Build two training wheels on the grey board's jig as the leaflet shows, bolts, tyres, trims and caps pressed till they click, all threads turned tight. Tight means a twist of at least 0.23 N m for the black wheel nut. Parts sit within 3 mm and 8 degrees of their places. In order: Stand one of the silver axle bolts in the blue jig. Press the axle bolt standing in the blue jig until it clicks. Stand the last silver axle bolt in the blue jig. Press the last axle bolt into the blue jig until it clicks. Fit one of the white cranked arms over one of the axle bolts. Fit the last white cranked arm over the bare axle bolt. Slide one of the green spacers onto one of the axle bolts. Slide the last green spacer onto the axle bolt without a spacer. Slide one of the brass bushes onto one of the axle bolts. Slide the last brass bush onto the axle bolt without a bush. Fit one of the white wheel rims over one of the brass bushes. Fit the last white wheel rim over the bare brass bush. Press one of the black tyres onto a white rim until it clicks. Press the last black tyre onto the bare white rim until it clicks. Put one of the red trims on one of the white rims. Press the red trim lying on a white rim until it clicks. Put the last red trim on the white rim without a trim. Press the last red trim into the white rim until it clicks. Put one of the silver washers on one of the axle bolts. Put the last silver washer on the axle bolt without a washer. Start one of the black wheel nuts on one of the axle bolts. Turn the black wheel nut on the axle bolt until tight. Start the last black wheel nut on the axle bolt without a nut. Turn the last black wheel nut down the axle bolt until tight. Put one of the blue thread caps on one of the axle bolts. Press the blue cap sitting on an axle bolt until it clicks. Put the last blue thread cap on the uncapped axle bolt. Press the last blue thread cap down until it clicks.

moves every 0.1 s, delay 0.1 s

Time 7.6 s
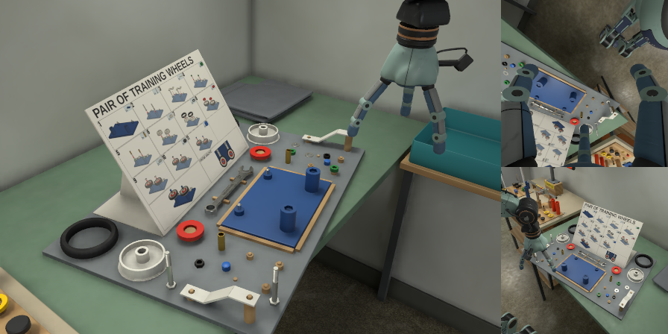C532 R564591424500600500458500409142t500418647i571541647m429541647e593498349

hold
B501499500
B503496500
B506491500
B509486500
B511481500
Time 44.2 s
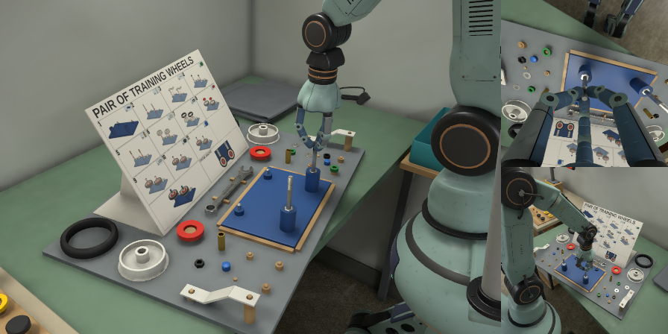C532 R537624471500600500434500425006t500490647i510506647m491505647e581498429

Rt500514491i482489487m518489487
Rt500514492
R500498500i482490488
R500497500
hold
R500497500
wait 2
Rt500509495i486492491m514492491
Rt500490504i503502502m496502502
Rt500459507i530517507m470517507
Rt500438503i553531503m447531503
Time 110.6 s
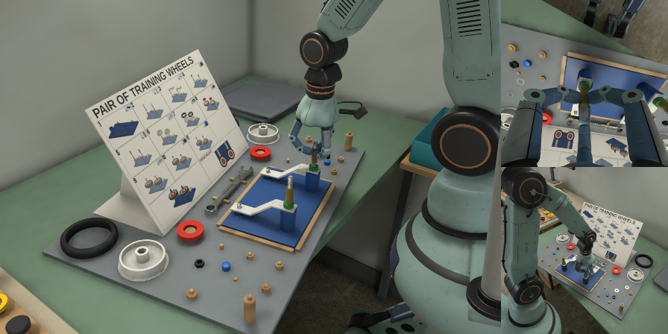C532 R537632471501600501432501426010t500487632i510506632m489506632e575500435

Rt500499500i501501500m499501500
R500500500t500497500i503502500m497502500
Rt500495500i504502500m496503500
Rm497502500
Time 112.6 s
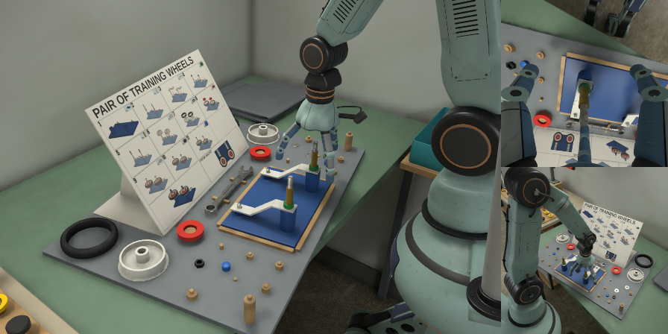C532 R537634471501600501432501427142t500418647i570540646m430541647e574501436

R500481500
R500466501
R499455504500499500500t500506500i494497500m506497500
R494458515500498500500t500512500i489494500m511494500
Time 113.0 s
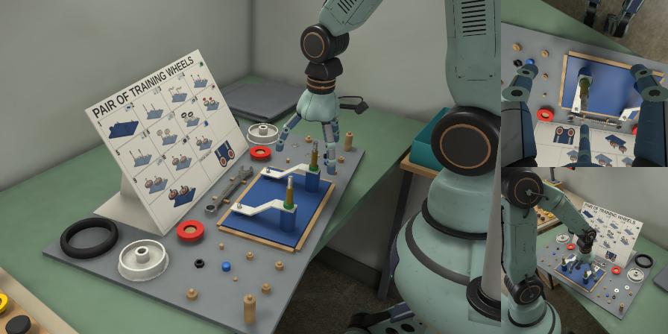C532 R537626471501600501432501427142t500418647i570541646m430541646e579499431

R490471527499497500500t500512500i489494500m510494500
R485490539499496500500t500509500i490494500m510494500
R481506547500495500500t500506500i491494500m509494500
R480515550500495500500t500505500i496497500m504497500
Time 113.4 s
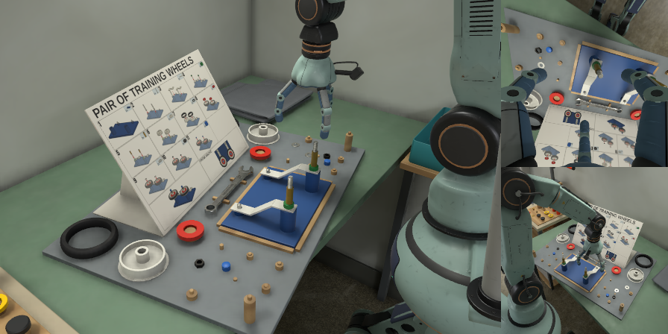C532 R533613481500600500435500424120t500431647i558534647m442534647e580499430

R481517551501495500500t500506500i496498500m504498500
R481518550501495500500t500501500m502499500
R481518549501495500500t500500501i492495500m508496500
R481518550501495501500t500502500i499499500m501499500
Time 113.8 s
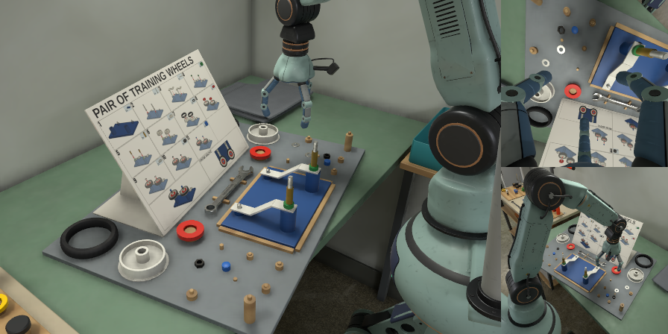C532 R524620503501600500441500419106t500438647i552530647m448530647e567506448

R481518550501494501500t500502499i499499500m502499500
R481518550501494501500t500504499i503502500m498501500
R481518549501495500500
R482518546501496500500
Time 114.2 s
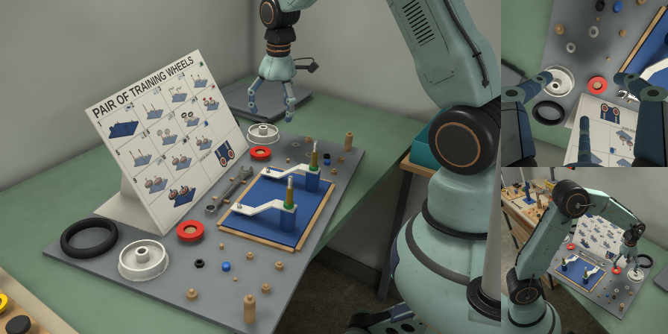C532 R516627524500600499448500414101t500439647i550528647m451529647e557518465

R484518541501496501500
R490522527501497501500
R495525512
R498522503
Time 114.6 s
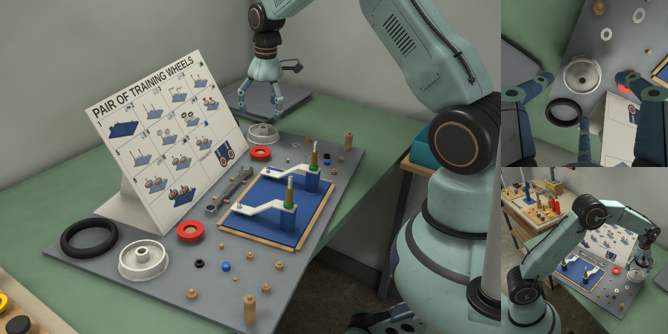C532 R510635541500600499453500412102t500441646i551529647m450529647e552531478

R499516500
R500509500
R500503500
hold
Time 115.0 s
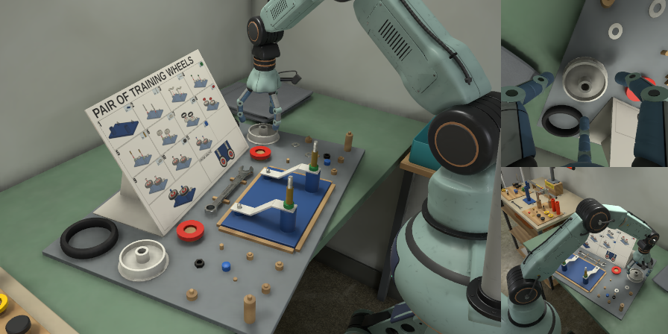C532 R509643542500600500453500412102t500441646i551529647m450529647e550535480

hold
hold
R500508500
R501515499
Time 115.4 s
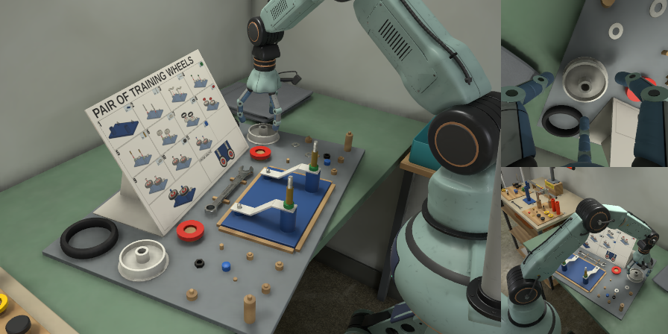C532 R509643542500600500453500412102t500441646i551529647m450529647e550535480

R501519499
R500518500
R500516500
R500513500
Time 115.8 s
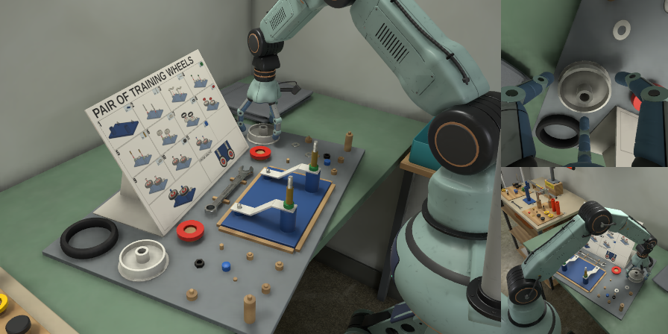C532 R509651541500600500453500412102t500441646i551529647m450529647e549538482

R500508500
R500503500
hold
Rt500505500i496498500m504498500
hold
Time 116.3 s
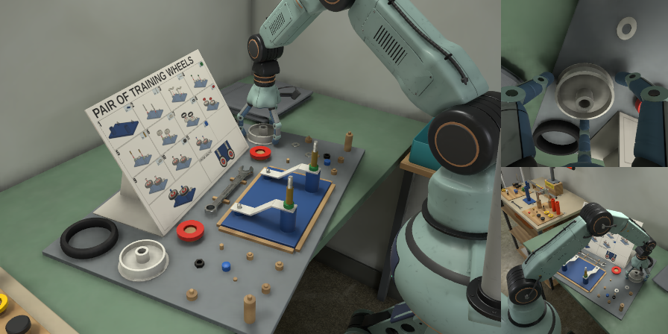C532 R509654541500600500453500412102t500441646i551529647m450529647e548540483

Ri496498500m504498500
Rt500502500i496497500m504498500
Ri496497500m504497500
Rt500502500i496498500m504497500
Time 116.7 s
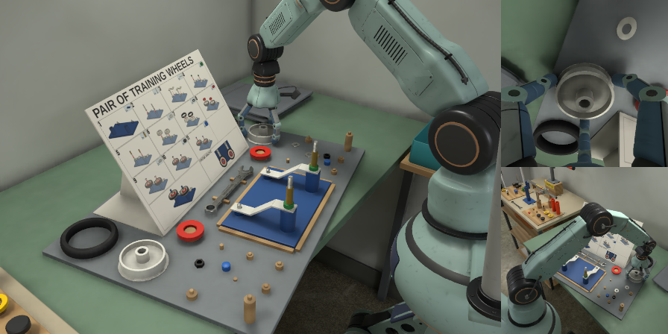C532 R509653541500600500453500412091t500446646i546526647m455526647e548540483

Rt500497500i495498500m504497500
Ri495498500m504498500
Rt500501500i499499500m501500500
Rt500507500i494497500m506497500
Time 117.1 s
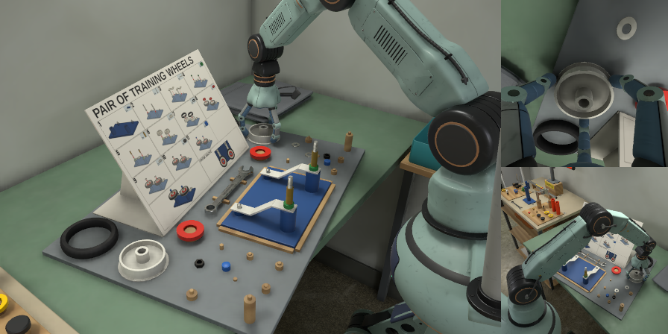C532 R509653541500600500453500412088t500444647i543525647m457524647e548540483

Rt500513499i488493498m512494498
Rt500515499i482490497m518490497
Rm518490496
hold
Ri483491497
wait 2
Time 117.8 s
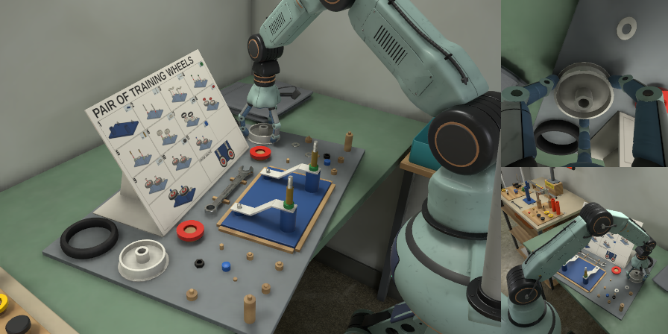C532 R509653541500600500453500412082t500450647i542524646m459524646e548540483

R500492500
R501485499
R503481492500505500500
R507479482499511500500
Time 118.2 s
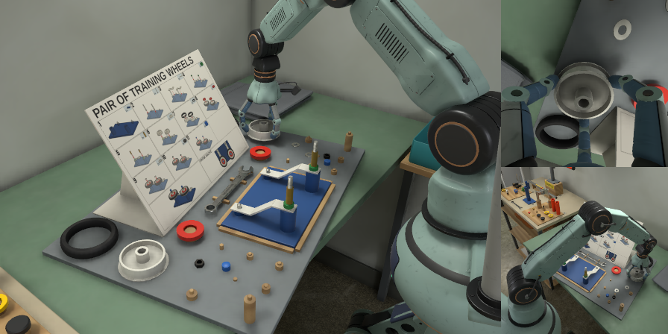C532 R509649541500600500452500412082t500450647i542524646m459524646e549538482

R511476471499517500500
R514475462500522500500
R516473458500526500500
R516473456499526500500
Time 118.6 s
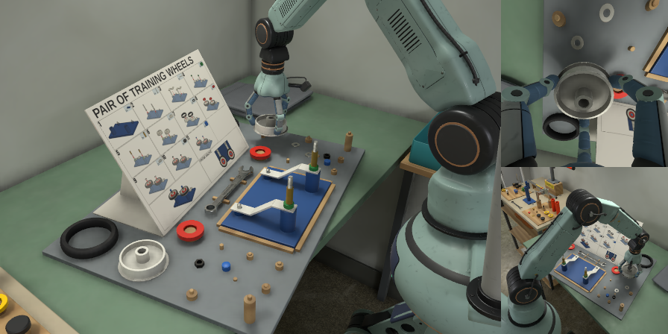C532 R515639528499600501430500429082t500450647i542524646m459524646e553525472

R516473456499526500500
R516474457499526499500
R516474457499527499500
R516473457499527500500
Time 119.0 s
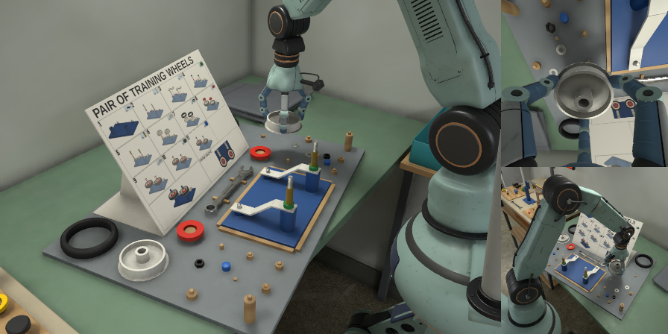C532 R522628509500600501408500461082t500450647i542524646m459524646e561511456

R517473457499526500500
R516473457499526500500
R514477462499523500500
R511482469499519500500
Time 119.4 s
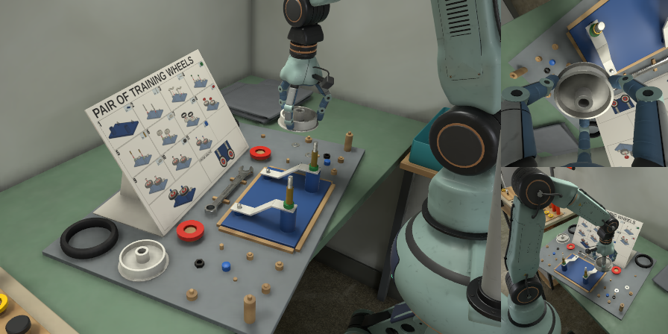C532 R529616491499600501400499499082t500450647i542524646m459524646e573502439

R507494480498512499500
R503504490499506499500
R501505497
R500501500499500500500
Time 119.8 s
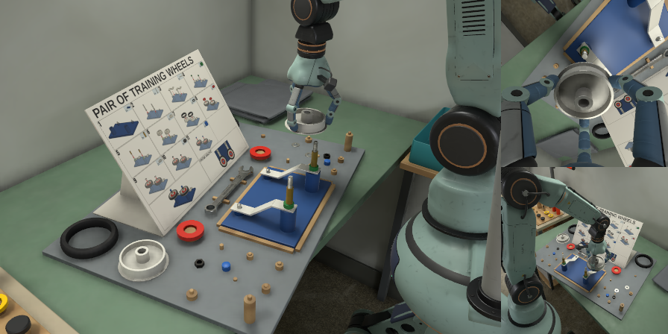C532 R532614483500600501401500515082t500450647i542524646m459524646e579499432

R500500500i482492497
hold
R500500500
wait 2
R503501493
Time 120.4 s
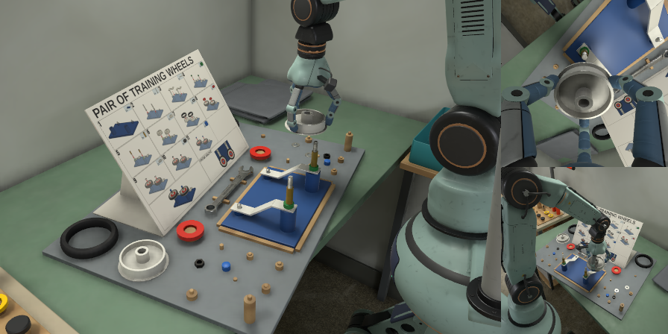C532 R532614483500600500401500515082t500450647i542524646m458524646e578499432

R505502485
R508502476
R510503471
R508505478
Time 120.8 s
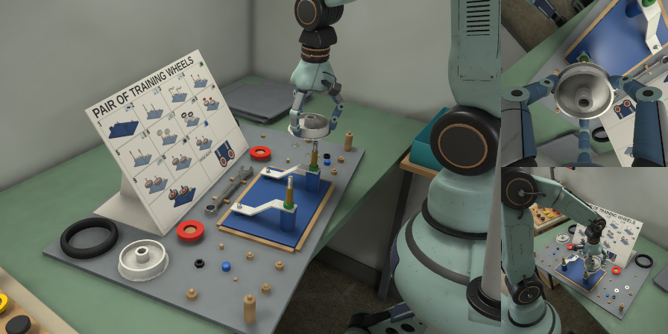C532 R534615477500600500401500515082t500450647i542524646m458524646e581498429

R505506488
R502508496
R500510499
R500514500
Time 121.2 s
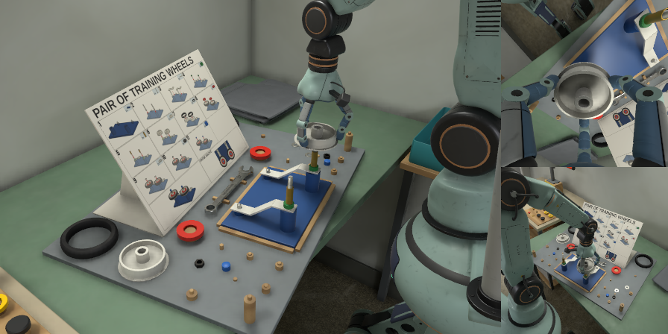C532 R537618471500600500401500515082t500450647i542524646m458524646e584498426

R500516500
R499515500
R500513500
R500517500
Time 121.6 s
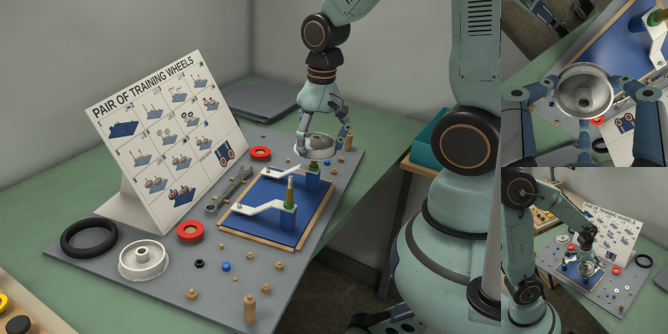C532 R536624471500600500401500515082t500450647i542524646m458524646e580499430

R500523500
R500520500
R500513500t500509499i487493498m513493498
Rt500503500i495498500m505498500
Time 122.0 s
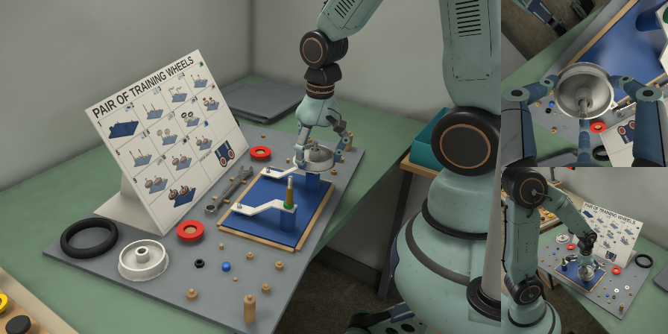C532 R536632471500600499401500515082t500450647i542524646m458524646e575500435

R500502500t500499500i501501500m499500500
Rt500497500i503502500m498501500
R500500500t500495500i504502500m496502500
Rt500493500i507504500m493504500
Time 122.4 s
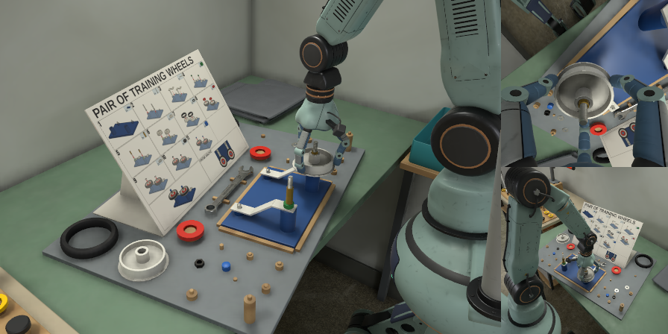C532 R536634471500600500401500515087t500447647i544525647m456525647e573501436

Rt500496500i505503500m494504500
Rt500499500m497502500
hold
hold
R500492500t500499500i502501500m498501500
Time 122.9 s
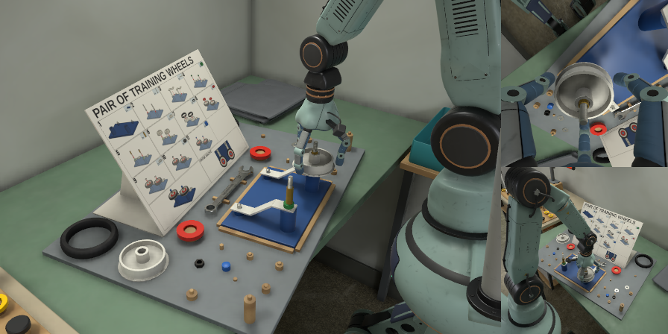C532 R536634471500600500401500515098t500442647i549528647m451528647e573501436

R498482499
R491471494
R482467488500499500500t500499500
R470478480500498500500
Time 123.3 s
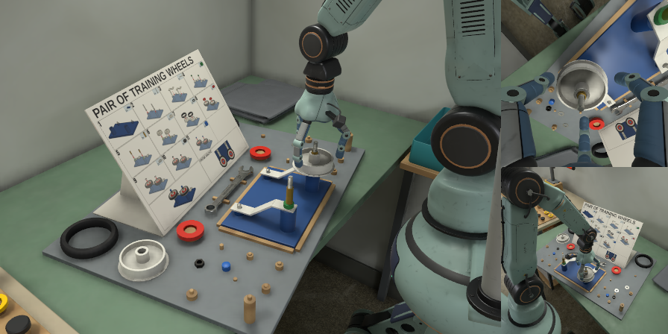C532 R535627470500600500401500515101t500442647i551529647m449529647e578499431

R460494474500498500500
R455505471500497500500
R453510470499497500500
R454511470499497501500
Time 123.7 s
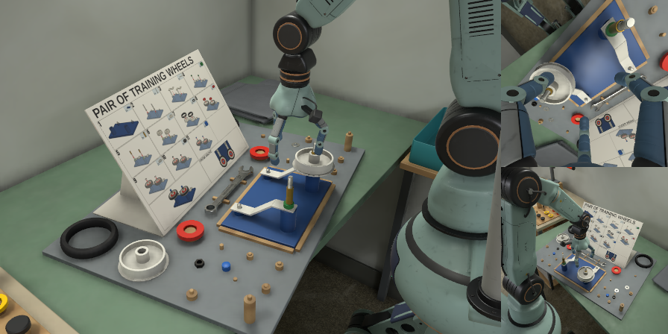C532 R519622459500600501401500511102t500441647i551529647m449529647e576500431

R454512470499497501500
R454512470499497501500
R454512470500497501500
R455512471500497501500
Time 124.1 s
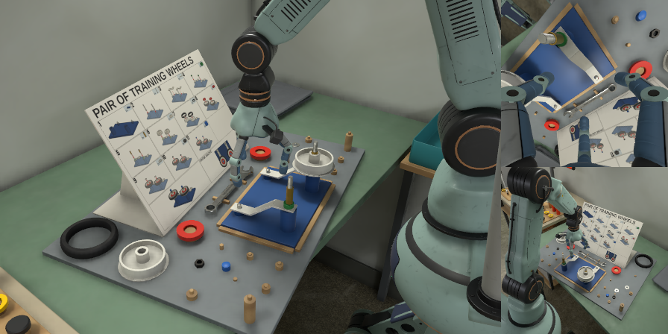C532 R500626446500600500400500507102t500441647i551529647m449529647e561504433

R454512470499497501500
R454512471499497501500
R454513471499497500500
R454513470500497500500
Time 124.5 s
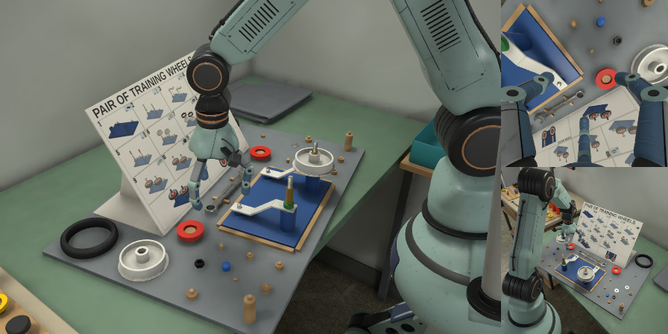C532 R480631433500600500400500503102t500441647i551529647m449529647e546512430

R455512470500497501500
R455511471
R456511472499498501500
R461512475499497501500
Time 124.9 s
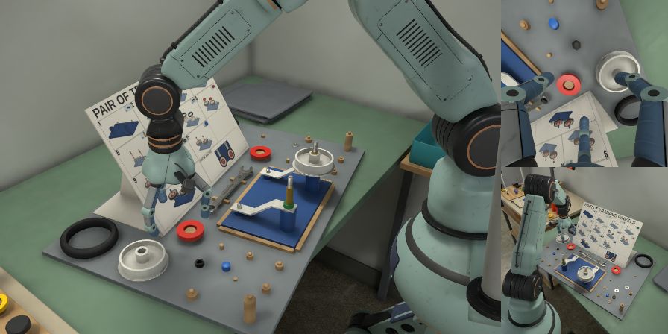C532 R460636420501600501400501499102t500441647i551529647m449529647e531524425

R468512479500497501500
R480511487
R491511494
hold
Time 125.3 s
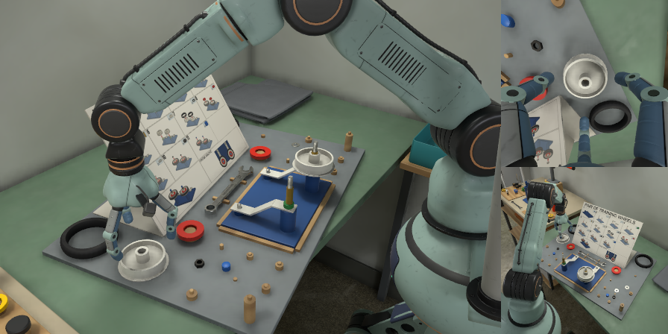C532 R447641411501600501400501495102t500441647i551529647m449529647e521535421

R500502500
hold
hold
hold
R502507500
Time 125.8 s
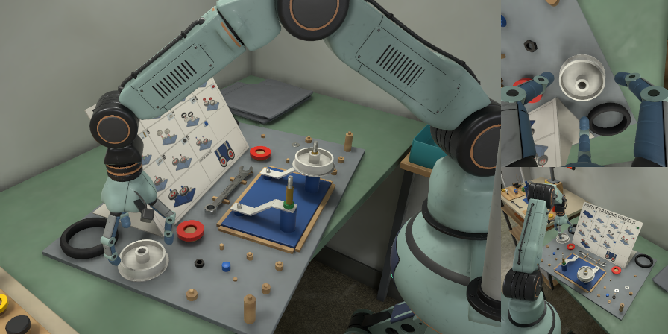C532 R446643411500600500400500495102t500441647i551529647m449529647e521536420

R505515499
R504518499
R503518499
R501516500
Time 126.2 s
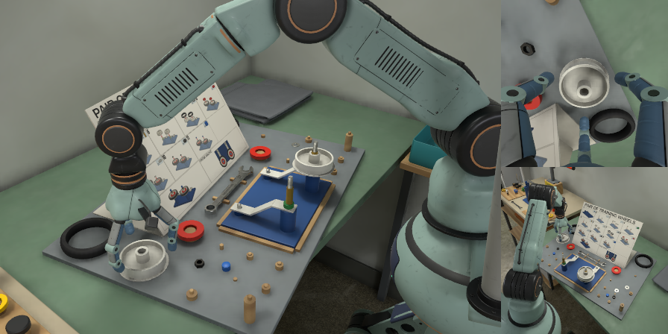C532 R448648410500600500400500495102t500441647i551529647m449529647e520537420

R500513500
R500508500
hold
hold
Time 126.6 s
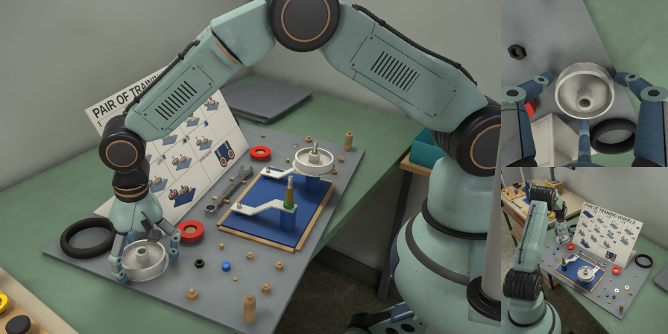C532 R448653410500600500400500495102t500441647i551529647m449529647e518540420

Rt500506500i496498500m504498500
hold
Ri496498500m504498500
Ri496497500m504498500
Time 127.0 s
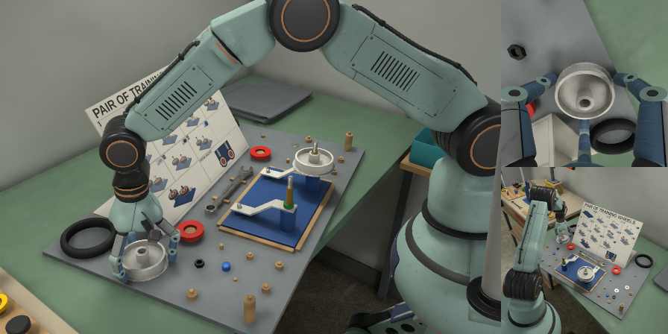C532 R448653410500600500400500495094t500446647i548528647m452528647e518540420

Ri496497500m504498500
Rt500501500i496497500m504498500
Rt500497500i496498500m504498500
Ri496498500m504498500
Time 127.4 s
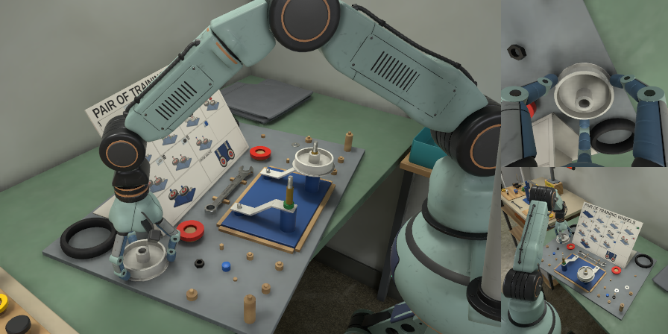C532 R448653410500600500400500495087t500447647i544525647m456525647e518540420

Rt500501500i499500500m501500500
Rt500506500i494497500m505497500
Rt500512499i488493498m512493498
Rt500515498i482490496m518490496
Ri482490496
hold
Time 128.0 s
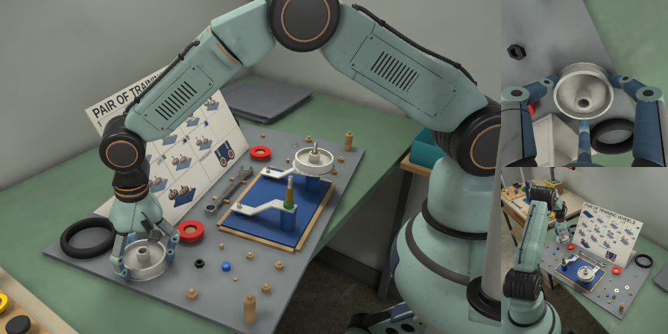C532 R448653410500600500400500495082t500450646i542524646m458524646e518540420

Rm517491497
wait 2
R500493500
R502485501500499500500
R509480503500495500500
R518479506500489500500
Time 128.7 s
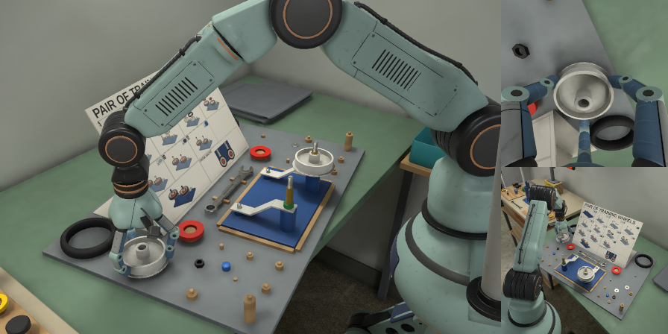C532 R448650411500600500400500495082t500450646i542524646m458524646e519538420

R529476510500481500500
R538475513500476499500
R543474515500473499500
R544474515500472499500
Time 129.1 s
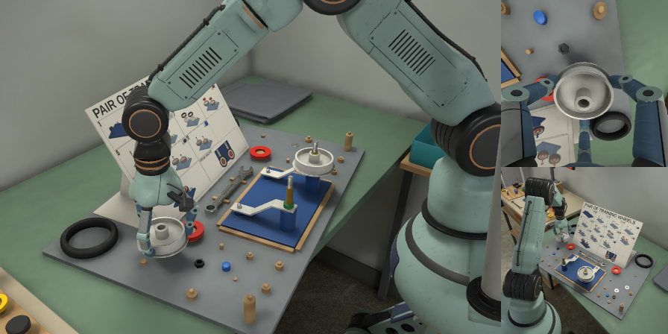C532 R460640415499600500405499470082t500450646i542524646m458524646e529526423

R544473515500472500500
R544473515500472499500
R544474515500473499500
R544474515500473499500
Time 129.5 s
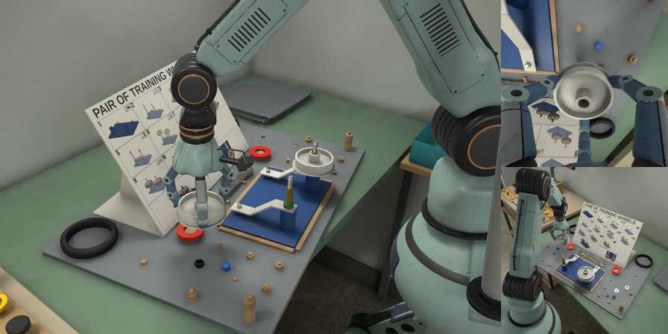C532 R479629421499600500425499433082t500450646i542524646m458524646e547512426

R544473515501472499500
R543473515501472499500
R539477513500476499500
R532482511500480499500
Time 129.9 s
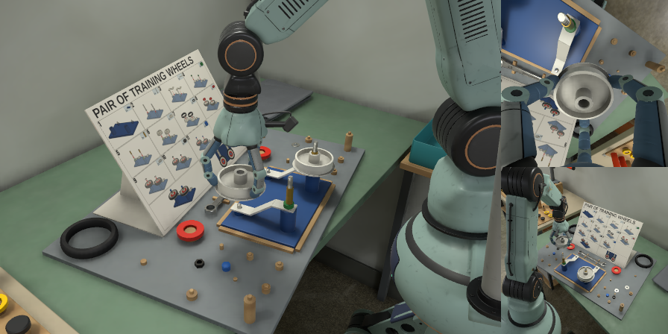C532 R498618428499600500458500409082t500450646i542524646m458524646e567502428

R520494507501487499500
R510503503501494499500
R503505501500498499500
hold
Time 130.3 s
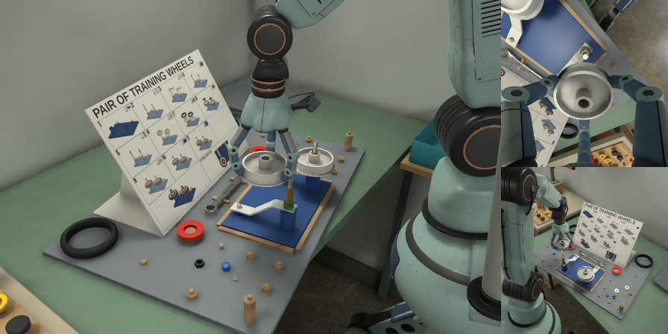C532 R507614431499600500478500402082t500450646i542524646m458524646e577499428

hold
hold
hold
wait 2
R507501502
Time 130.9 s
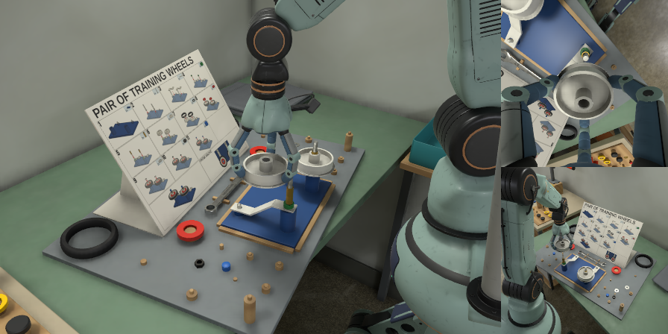C532 R507615431500600500478500402082t500450646i542524646m458524646e576499428

R515502504i482491497
R524502506
R529503507
R523504505
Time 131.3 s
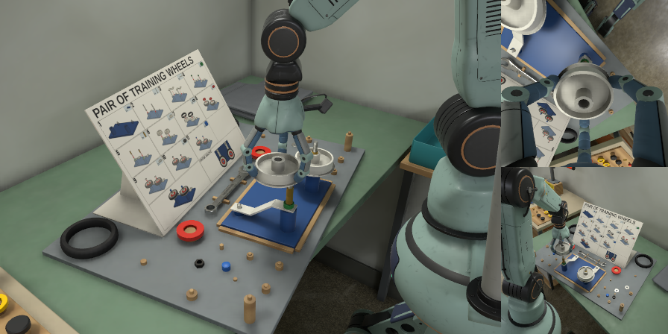C532 R515616433500600500478500402082t500450646i542524646m458524646e581498427

R512506503
R504508501
R501510500
R500514500
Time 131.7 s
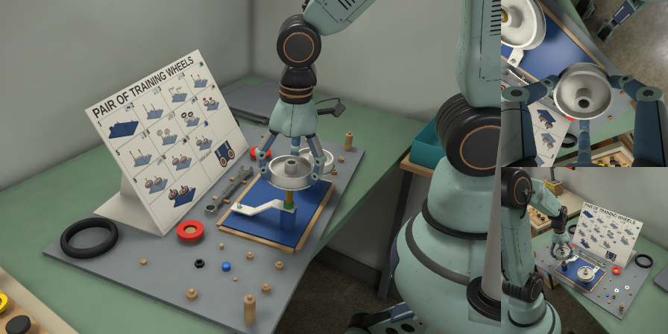C532 R520619434500600500478500402082t500450646i542524646m458524646e585498427

R500517500
R499515500
R500513500
R501517500
